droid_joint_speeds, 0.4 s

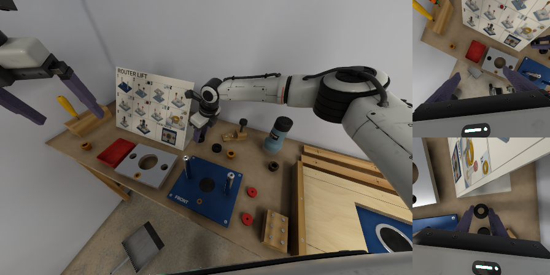R joints 93 13 -109 69 97 -60 10, 591 -24 51, 18 18 -97, 71 -71 0, 43. L joints 131 59 -108 104 105 -94 48, 465 310 295, 21 2 -98, 8 -100 0, 128. Torso joints 385. Base. Head -6 47. Camera 150 -8 514, 68 -7 -73, -10 -99 0

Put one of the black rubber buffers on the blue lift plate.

[0.46, 0.08, -0.02, 0.70, -0.04, -0.17, 1.13, 0.68, 0.00, 0.00, 0.00, 0.00, 0.00, 0.00, 0.00, 0.00, 0.001, 0.000, 0.000, 0.000, 0.00, 0.00]
